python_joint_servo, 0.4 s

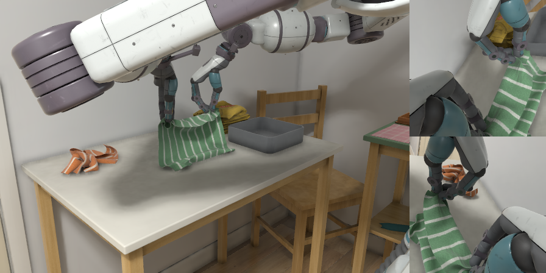R joints 76 56 -74 114 58 -63 30, 638 -183 159, -13 -8 -99, 86 49 -15, 0, tips 22 52 152, 29 70 154, 5 68 153. L joints 77 34 -73 105 55 -69 25, 658 -11 159, -10 10 -99, -72 68 14, 0, tips 21 -52 151, 29 -69 154, 6 -67 152. Torso joints 527. Camera -117 753 439, 61 -73 -30, -77 -64 0
right.servo_j([1.331, 0.971, -1.290, 1.981, 1.009, -1.103, 0.516])
right.gripper.move(0.000)
right.move_thumb(0.022, 0.052, 0.152)
right.move_index(0.029, 0.070, 0.154)
right.move_middle(0.005, 0.068, 0.153)
left.servo_j([1.344, 0.597, -1.280, 1.837, 0.966, -1.207, 0.433])
left.gripper.move(0.000)
left.move_thumb(0.021, -0.052, 0.151)
left.move_index(0.029, -0.069, 0.154)
left.move_middle(0.006, -0.067, 0.152)
torso.move(0.527)

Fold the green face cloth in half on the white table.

right.servo_j([1.305, 0.946, -1.293, 1.914, 0.976, -1.042, 0.485])
right.move_thumb(0.023, 0.062, 0.148)
right.move_index(0.029, 0.061, 0.151)
right.move_middle(0.006, 0.067, 0.152)
left.servo_j([1.320, 0.579, -1.280, 1.769, 0.941, -1.141, 0.394])
left.move_thumb(0.023, -0.063, 0.147)
left.move_index(0.029, -0.060, 0.151)
left.move_middle(0.006, -0.066, 0.152)
